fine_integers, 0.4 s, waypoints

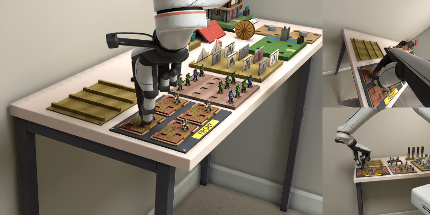R 662 257 41, 2 -5 -100, 43 -90 5, 0, tips 22 52 177, 23 80 178, 9 62 97, -14 58 86, -30 57 78. Camera 427 1264 501, 18 -90 -40, -98 -22 5
66231,25674,4144,30098,6865,79,0,2160,5181,17678,2297,7995,17847,932,6214,9676,-1419,5840,8611,-3043,5677,7818

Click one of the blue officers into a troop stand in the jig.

66228,25681,4146,30097,6866,78,316,2130,4772,17695,2209,8369,17851,929,6206,9653,-1435,5868,8571,-2982,5672,7818
